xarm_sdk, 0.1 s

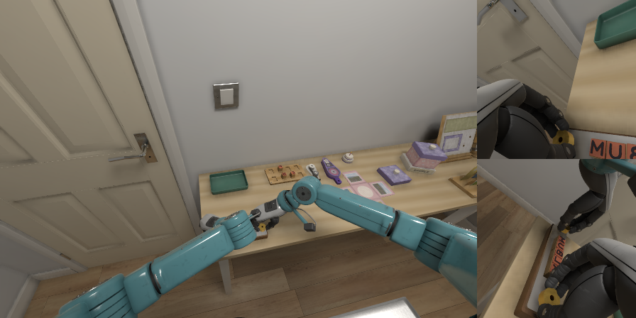R 388 -156 52, 0 0 -100, 22 98 0, 18, tips 15 31 124, 23 64 125, 6 64 125. L 391 7 52, -1 0 -100, -72 -70 1, 16, tips 16 -32 124, 24 -62 125, 7 -65 125. Base. Head -11 44. Camera 113 -16 669, 70 -14 -70, -20 -98 0
right.set_servo_cartesian([388.5, -156.1, 51.7, 180.0, 0.2, 167.4])
right.set_gripper_position(162)
right.move_thumb(15.5, 31.1, 123.5)
right.move_index(23.5, 64.5, 124.7)
right.move_middle(5.7, 64.2, 124.8)
left.set_servo_cartesian([391.0, 7.2, 52.1, 179.6, 0.1, -45.7])
left.set_gripper_position(142)
left.move_thumb(15.8, -32.3, 124.2)
left.move_index(23.9, -62.0, 124.7)
left.move_middle(6.6, -64.8, 125.0)
base.move(0.0, 0.0, 0.0)
head.move(-11.2, 44.5)

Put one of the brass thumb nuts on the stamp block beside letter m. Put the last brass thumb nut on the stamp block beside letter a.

right.set_servo_cartesian([389.7, -156.9, 51.9, 179.9, 0.2, 167.4])
right.set_gripper_position(27)
right.move_thumb(16.3, 41.5, 120.5)
right.move_index(22.7, 59.0, 122.9)
right.move_middle(6.5, 59.8, 122.4)
left.set_servo_cartesian([393.2, 6.5, 51.6, 179.5, 0.1, -45.7])
left.set_gripper_position(11)
left.move_thumb(16.1, -49.6, 118.6)
left.move_index(22.7, -56.0, 122.9)
left.move_middle(6.1, -54.3, 120.5)
head.move(-11.2, 44.4)
